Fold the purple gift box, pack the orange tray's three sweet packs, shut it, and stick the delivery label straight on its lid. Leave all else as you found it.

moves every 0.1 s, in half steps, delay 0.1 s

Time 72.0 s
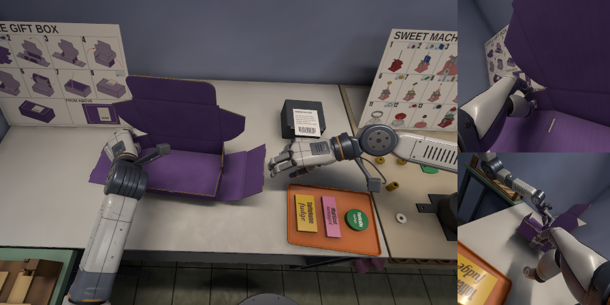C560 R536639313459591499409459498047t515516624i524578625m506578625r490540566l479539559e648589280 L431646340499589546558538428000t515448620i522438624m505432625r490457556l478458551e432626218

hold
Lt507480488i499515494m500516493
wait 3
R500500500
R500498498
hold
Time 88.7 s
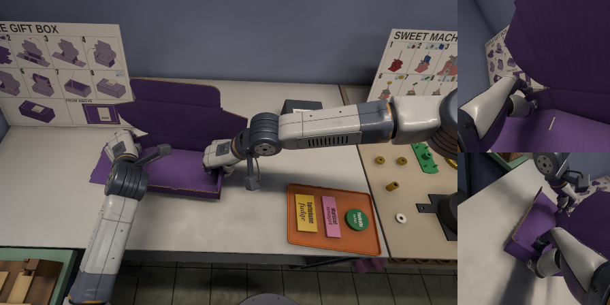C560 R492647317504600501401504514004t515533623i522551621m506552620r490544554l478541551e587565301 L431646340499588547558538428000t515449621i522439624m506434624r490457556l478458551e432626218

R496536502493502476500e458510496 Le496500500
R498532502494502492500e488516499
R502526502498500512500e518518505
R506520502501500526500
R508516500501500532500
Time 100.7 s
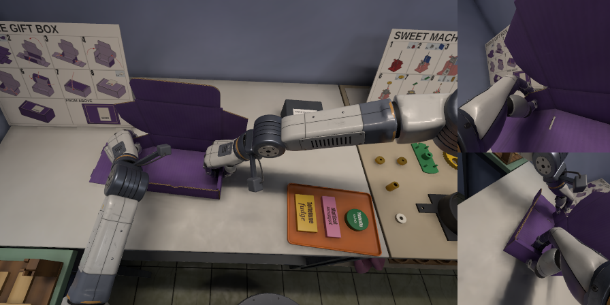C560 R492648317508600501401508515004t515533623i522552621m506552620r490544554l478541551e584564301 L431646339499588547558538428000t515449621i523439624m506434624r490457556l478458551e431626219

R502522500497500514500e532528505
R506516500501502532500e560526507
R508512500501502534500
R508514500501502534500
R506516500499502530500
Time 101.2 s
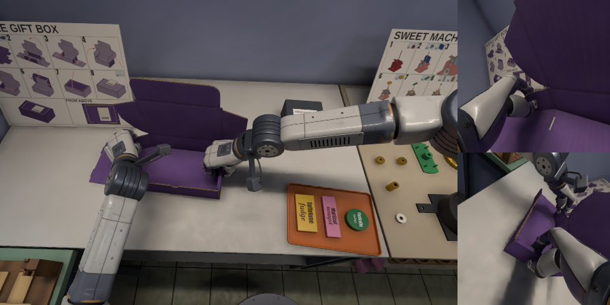C560 R492647317498600502401498514004t515532623i522552621m506552621r490545557l478541551e591566302 L431646340499588547558538428000t515449621i523439624m506434624r490457556l478458551e431627219

R502522502494504500500
R496528502491504472500
R496530502491504472500
R498526502493502488500
hold
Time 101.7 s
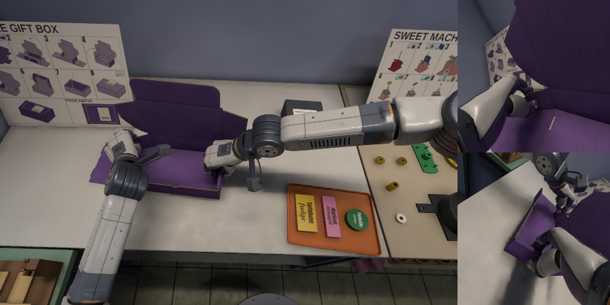C560 R492647317503600501401503514004t515533623i522552621m506552621r490544554l478541551e589566301 L431646340499588547558538428000t515449621i523439624m506434624r490457556l478458551e431626219

hold
hold
R506510508498498508500
R511498512498496512500
R509500514496498502500e514502501
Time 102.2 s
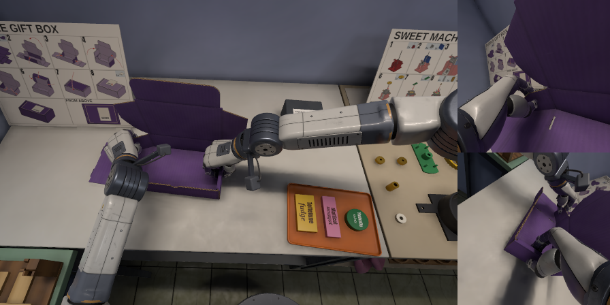C560 R493647317502600501401502513004t515534623i522553622m506553621r490544555l478541551e590567302 L431646340499588547558538428000t515449621i523439624m506434624r490457556l478458551e431627219

R502508506495500486500t504533485i499489497m499489496e476492499
R498516502497502482500e468496499
R496524500497502486500i498488495m499488495e474510499
R498530502496500490500e476512499
R500534500496500490500e476512499
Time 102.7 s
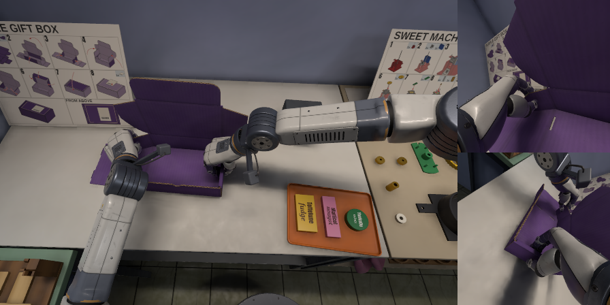C560 R493647319509600500401509513003t515534623i523552623m506553622r490544556l478541551e587567301 L431646340499588547558538428000t515449621i523439624m506434624r490457556l478458551e431626219

R502534502496500492500t505534484i499490496m499490496
hold
hold
hold
R502536500t504532486i498492497m498492496
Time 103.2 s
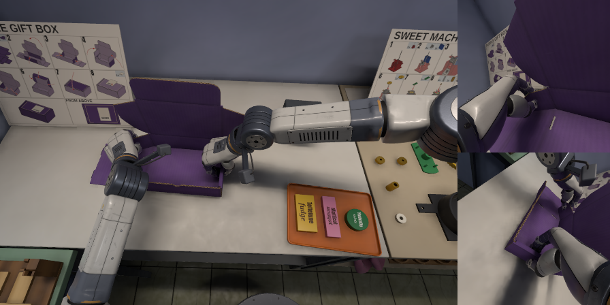C560 R493648319513599499402513513003t515534624i523552623m507553622r490544555l478541551e585567301 L431646340499588547558538428000t515449621i523439624m506434624r490457556l478458551e431626219

R502540500t503526490i498495498m498494498
R502544500496500492500t502522492i499497499m498496499
R502544500497500486500t502519494i499498500m499498500
R500544500495500484500t502518495i500499500
R502544500495500486500t502516495i500499500m500499500
R504540500494500490500t502516495i500500499
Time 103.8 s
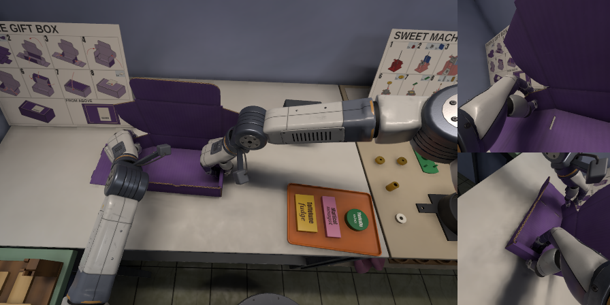C560 R493649319520598499403520512005t515532624i523552623m505552622r490543553l478541551e580567301 L431646340499588547558538428000t515449621i523439624m506434624r490457556l478458551e431626219

R504536500t502515496i500501500m500500501
hold
Rt502514496
hold
hold
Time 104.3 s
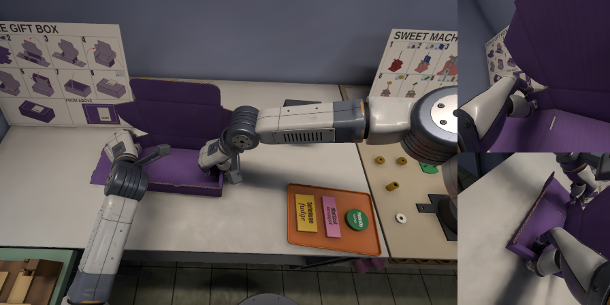C560 R493650319525597499404525512007t515531625i523553623m506553623r490543552l478541551e577567300 L431646340499588547558538428000t515449621i523439624m506434624r490457556l478458551e431626219

Rt502514496m500501500
R508522504496500504500t501507498m500501500r500500502 L498514504t503491496i499509496m499507497
R510514510496496506500t500499500m500499500r500500501 L498510504t501500500i500501500m500501500
R509506514498496510500t500498500i500502500m500502500r500500501 L498506504t500502500i500498500m500498500
R507500512498500512500t500496500i500505500m500504500r499500500 Lt500504500i500496500m500496500
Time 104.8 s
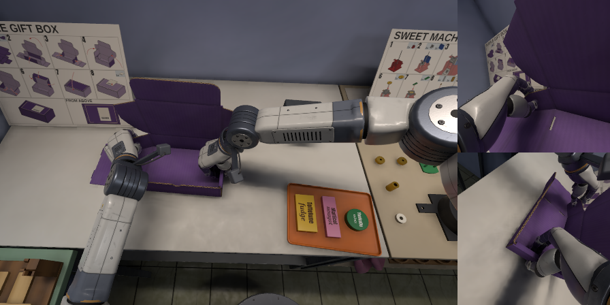C560 R493650319525597499403525509009t515530625i523553623m506553623r491543552l478541551e578568300 L431646340500589546558538428000t515450621i523438624m505432625r490457556l478458551e431626219

R504490504497502514500t500497499i500505500m500505500 L496502500t500519502i500489501m500490500r500501502l500501501
R500478500499500518500t500498500i500504501m500505501r500500501 L492492494t500531502i500480501m500481500r501503503l501502505
R502468500501500524500t500499500 L488468490t500531502i501486501m501485500r500502506l500501503
R508466496503500530500i500501500m500502500e562492505 L484438489t500518501i501496500m501495500r500501504l501502504
R508472496503500526500t500501500m500502500r500499501l500500501 L479424477498508502500t500506501m501505500l501502503
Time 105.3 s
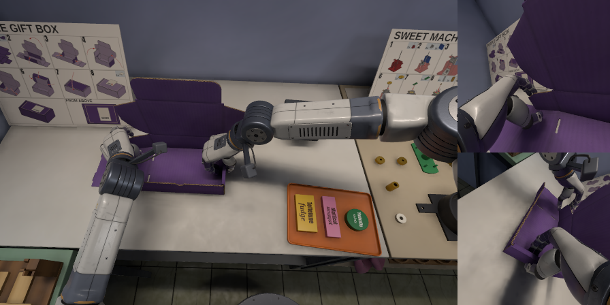C560 R493646320510600499401510509020t514525625i523559624m506560624r491543553l478541551e586568301 L429643339500589546558538428050t515481624i523420625m506414625r490460560l478460555e430625218

R506486498501500516500t500503500i501503501m500503501r500498506 L468432451494518506500m500508500r500500502
Ri501504501m500504501r500498505l501498505 L459454426492528508500r500500502l500500502
Rt501503500i501504501m501503501r499498508l501499503 L454470414492532510500r500500502
Ri500503501r499499504l501498504 L459482418492532510500r500500502l500500501
Rl501499504 L471490435490532510500r500500502l500500502
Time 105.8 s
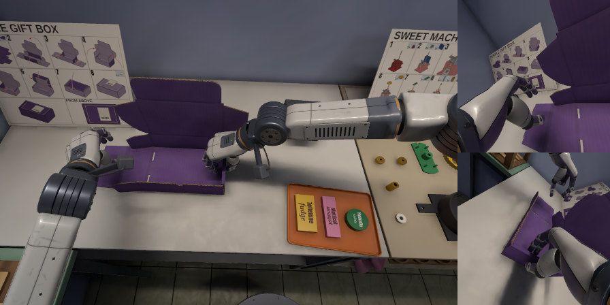C560 R494643320500600500400500509021t515528625i524563625m506564625r490540561l478540555e593568302 L420629323502591541541537416047t515484625i524423625m506422625r490460564l478461558e417614206

Rr500500502 L482494459492526508500r500500502
Rr500500502
Rr500500502l500500501 L496502496
Rr500500502l500500501
Rr500500502
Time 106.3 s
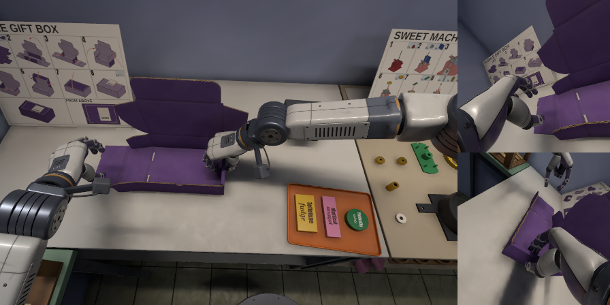C560 R494643320500600500400500509021t515529625i524565626m507564625r490540565l479539559e593568302 L417628316503593537527534410047t515484625i524423625m506422625r490460566l478461560e410607196

hold
hold
R500500498 L500500498
R500498498 L502498496
R502498498
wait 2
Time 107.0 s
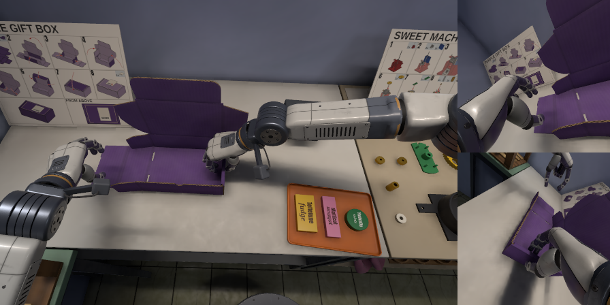C560 R494643320500600500400500509021t515529625i524565626m507564625r490540566l479539559e594567302 L417628316503593537527534410047t515484625i524423625m506422625r490460566l478461560e410606195

hold
R502504506500496500500t500506500i500494500m500496501 L500504494500522502500
R506506510500494500500 L501504486502542502500
R506506508t500506500i500494500m500495500 L497502482504552502500
R502502504500498500500t500506499i500494499m500494499 L499502482504554502500
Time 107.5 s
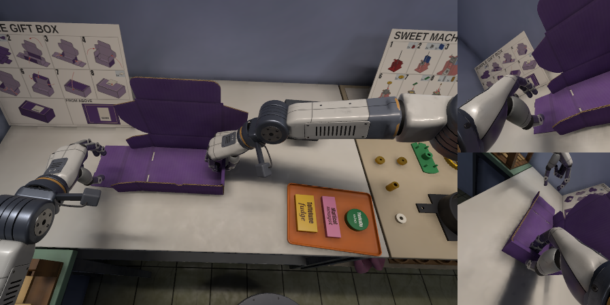C560 R495644321500600500400500506012t515533625i524559626m507561626r490540566l479539559e594569302 L417628314509593536510535407047t515484625i524423625m506422625r490460566l478461560e408604193

Rt500502500i500494500m500494500 L499502482502554502500
Rt499500500i500499500m500494500 L501502484502554502500
R500498500t500509497i499496498m499497498 L501502484504554502500
R502498500t502524491i498491496m499492495r500501498l500501498 L503502484504554502500
R512498506500494500500t504535483i497485493m499487491r500500497l501500497 L515502477504548504500
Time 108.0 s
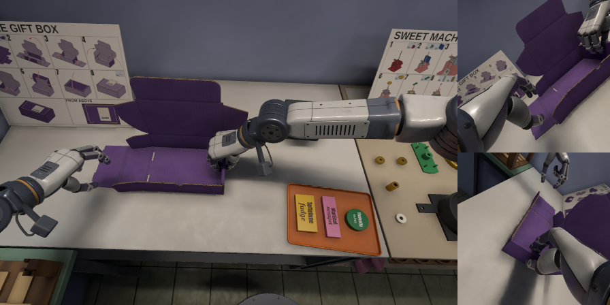C560 R495643321500600500400500506005t515536624i524556625m506556625r490540565l478539559e594569302 L418629309523593530463537415047t515484625i524423625m506422625r490460566l478461560e409603196

R521498513500488500500t505536482i496483493m499485491r500500497l501501497 L531502467504544504500
R537500522500482500500i496482492m498484491r500500497l501501497 L554504456502536504500
R547500528500476500500r500500497 L570502449502530504500
R553500532500474500500r500500497l500500498 L578502447502526504500e492494464
R551500532498472500500r500500497l500500498e522524497 L584502447502526502500
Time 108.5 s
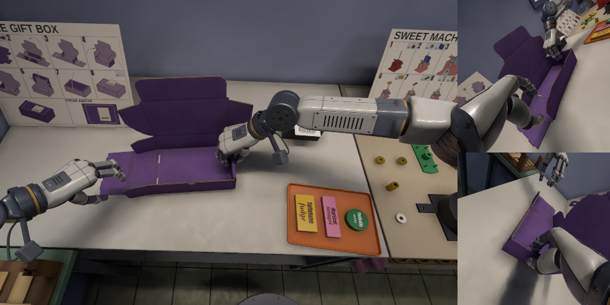C560 R503643326500600500400500492003t516537624i524555625m509556625r490540561l479540555e600574302 L430630299528593525439537430047t515484625i524423625m506422625r490460566l478461560e409605194

R549500530498474500500e514516499 L586504450502526502500
R547498532500474500500r500501498l500501498 L590504452500526502500
R547500532500472500500 L594504454500526504500
R545500530500474500500 L596502458500528504500
R535500525500478500500m496483491r500501499l500501499 L582502465502532504500
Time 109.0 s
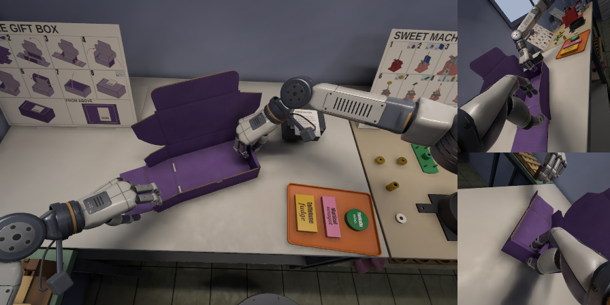C560 R516643335499600500406499467003t516537624i525555625m509556625r490541558l478541552e604580301 L455630286530594519422535448047t515484625i524423625m506422625r490460566l478461560e408604187

R525502519500484500500 L563502473500534502500
R512510510 L535502485500524500500
R504516504500496498500t506535482m503484491r499501499l500500499
R500522500 L502500500500502500500
R500528500
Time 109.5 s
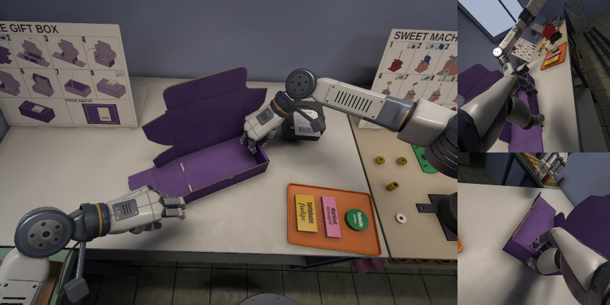C560 R520644337499600500409499459003t515537624i524555625m501555624r490542556l478542551e603582301 L464631281531594514414534462047t515484625i524423625m506422625r490460566l478461560e409607191

R500528500500502498500
R502528500 L498504504
R502528500
hold
hold
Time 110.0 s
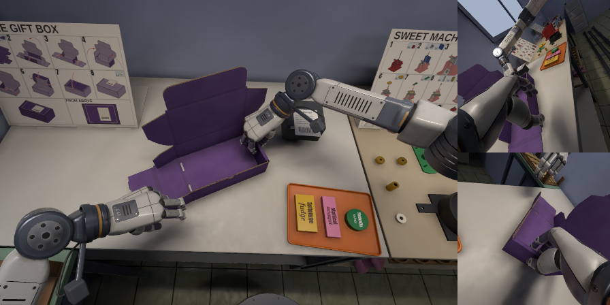C560 R520644337499600500408500460003t515537624i524555625m501554624r490542556l478542551e603582301 L464631281531594514414534462047t515484625i524423625m506422625r490460566l478461560e409607191

hold
hold
L498502508
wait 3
L485534515
L471564527500502500500
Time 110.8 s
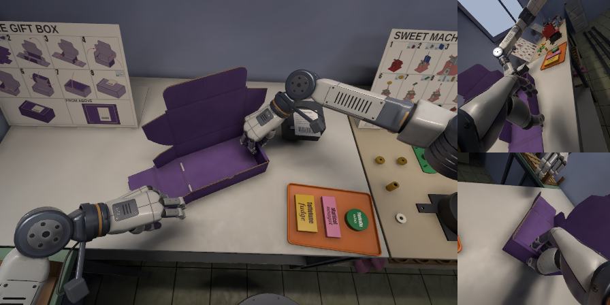C560 R520644337499600500408500460003t515537624i524555625m501555624r490542556l478542551e603582301 L463631282531594514414534462047t515484625i524423625m506422625r490460566l478461560e410608192

L473578525
L483566519
L477540529
L466518547e510504540
L465504565
